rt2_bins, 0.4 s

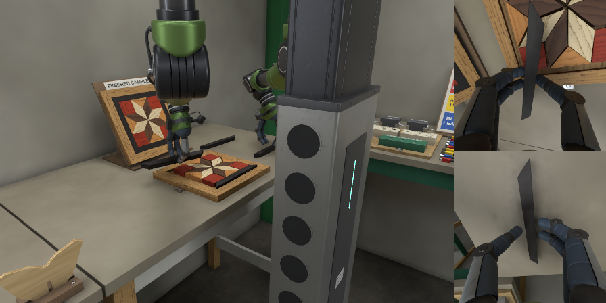R 253 -396 41, 0 0 -100, 100 -1 0, 25, tips 0 -21 146, 12 21 147, -12 21 147. L 347 -5 77, 24 -9 -97, -91 33 -25, 15, tips 0 16 145, 12 -16 146, -12 -16 146. Base. Camera -352 642 426, 58 -74 -34, -79 -61 -1

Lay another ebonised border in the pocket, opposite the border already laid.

0 128 128 128 128 128 128 204 128 128 128 128 128 128 128 128 128 149 75 120 137 160 175 254 128 128 128 128 128 128 128 128 128 128 128 128
